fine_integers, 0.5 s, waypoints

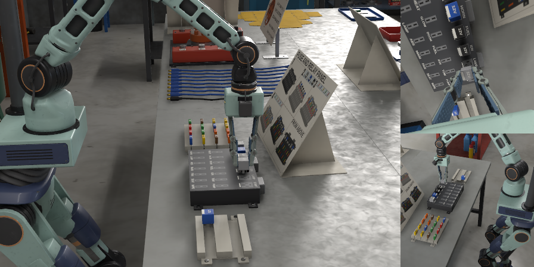R 538 -96 908, -1 0 -100, 100 0 -1, 27. Base. Camera 387 -1618 1558, 2 93 -36, 100 -4 -3
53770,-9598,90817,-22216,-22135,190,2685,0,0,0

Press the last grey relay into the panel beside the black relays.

54189,-8997,89785,-22222,-22130,61,1604,-1,1,0
